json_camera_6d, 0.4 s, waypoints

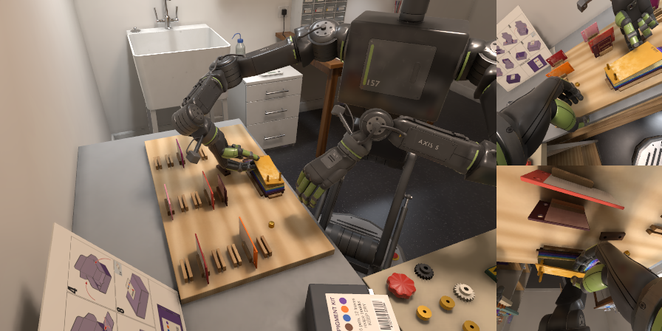R 14 -13 925, 97 16 17, -23 57 79, 14, tips 15 33 125, 24 61 126, 7 62 125, -10 41 66, -21 40 59. L 160 67 809, -6 72 69, 91 -24 33, 35, tips 15 -22 125, 21 -71 125, 4 -72 126, -12 -73 122, -27 -75 109. Base. Camera 618, 0 -81 -59
{"right": {"position": [0.014, -0.013, 0.925], "rotation": [-0.024, 0.805, -0.593, -0.232, 0.573, 0.786], "gripper": 0.014, "thumb": [0.015, 0.033, 0.125], "index": [0.024, 0.061, 0.126], "middle": [0.007, 0.062, 0.125], "ring": [-0.010, 0.041, 0.066], "little": [-0.021, 0.040, 0.059]}, "left": {"position": [0.160, 0.067, 0.809], "rotation": [-0.401, -0.651, 0.645, 0.914, -0.239, 0.327], "gripper": 0.035, "thumb": [0.015, -0.022, 0.125], "index": [0.021, -0.071, 0.125], "middle": [0.004, -0.072, 0.126], "ring": [-0.012, -0.073, 0.122], "little": [-0.027, -0.075, 0.109]}, "base": [0.000, 0.000, 0.000]}

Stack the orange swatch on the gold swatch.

{"right": {"position": [-0.016, -0.035, 0.938], "rotation": [-0.071, 0.755, -0.652, -0.394, 0.579, 0.714], "gripper": 0.014, "thumb": [0.015, 0.033, 0.125], "index": [0.024, 0.061, 0.126], "middle": [0.007, 0.061, 0.125], "ring": [-0.010, 0.041, 0.066], "little": [-0.021, 0.039, 0.060]}, "left": {"position": [0.160, 0.067, 0.809], "rotation": [-0.401, -0.650, 0.645, 0.914, -0.239, 0.327], "gripper": 0.035, "thumb": [0.015, -0.021, 0.125], "index": [0.021, -0.072, 0.126], "middle": [0.004, -0.072, 0.126], "ring": [-0.012, -0.073, 0.122], "little": [-0.027, -0.075, 0.109]}, "base": [0.000, 0.000, 0.000]}
